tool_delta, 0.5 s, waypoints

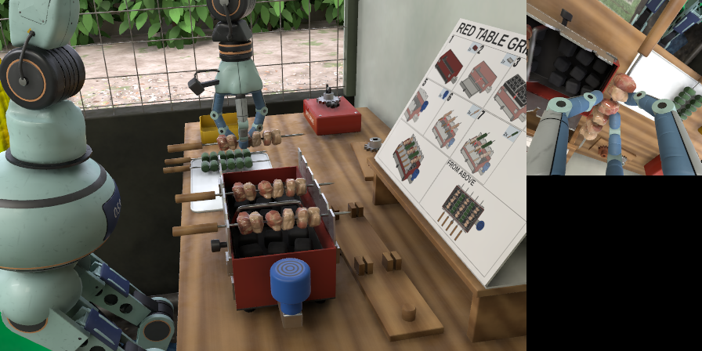R -58 336 907, 0 100 -2, -13 2 99, 32, tips 0 -27 147, 19 13 146, -18 12 146. Base. Camera 507, -2 42 91, 100 5 0

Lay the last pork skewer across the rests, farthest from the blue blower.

R487444489502501501485t500506498i499498499m502495499 B500500500
